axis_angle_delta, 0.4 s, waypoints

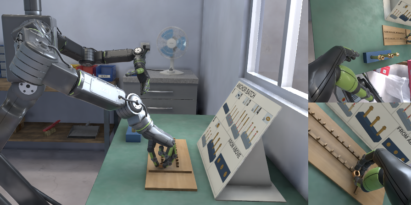R 433 -437 30, 0 1 -100, 100 -8 0, 11, tips 14 35 123, 24 63 125, 6 59 124, -10 42 56, -22 42 51. L 467 182 189, -65 -67 -36, -68 31 66, 96, tips 15 12 123, 21 -106 124, 4 -106 125, -13 -107 122, -28 -104 102. Base. Camera 186 -1312 441, 24 94 -23, 97 -24 2

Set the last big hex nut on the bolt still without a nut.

right position: 0.1 0.0 3.1; rotation: -0.49 0.27 0.83 0.2; gripper: 0.0; thumb: 0.2 0.5 -0.1; index: -0.1 -0.5 -0.1; middle: 0.1 -0.1 0.0; ring: 0.0 0.0 0.0; little: 0.1 -0.1 0.1
left position: 0.0 0.1 0.0; rotation: -0.13 -0.16 0.98 0.5; thumb: 0.0 0.0 0.0; index: 0.0 0.0 0.0; middle: 0.0 0.0 0.0
base: 0.0 0.0 0.0
